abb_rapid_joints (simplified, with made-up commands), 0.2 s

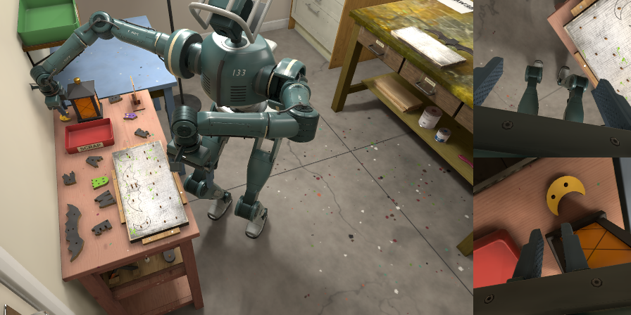R joints -36 109 0 67 -70 71 -147, 336 -673 80, -17 -12 -98, -77 -60 21, 23. L joints 111 26 -95 83 -72 96 -122, 495 105 265, 0 0 -100, 0 -100 0, 110. Torso joints 317. Base. Camera 977 500 1027, -59 -31 -74, -47 88 1
T_ROB_R: MoveAbsJ [-35.8,109.3,0.2,67.4,-69.5,70.7,-147.3], v10, fine, tool0;
T_ROB_R: g_MoveTo 22.6;
T_ROB_L: MoveAbsJ [110.8,25.9,-94.8,83.3,-71.9,96.5,-122.2], v10, fine, tool0;
T_ROB_L: g_MoveTo 110.0;
Set_torso [317.4];
Set_base [0.0,0.0,0.0];

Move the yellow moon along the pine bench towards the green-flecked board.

T_ROB_R: MoveAbsJ [-43.0,109.6,4.1,63.6,-66.8,70.3,-150.7], v150, fine, tool0;
Set_base [-0.1,0.1,0.0];
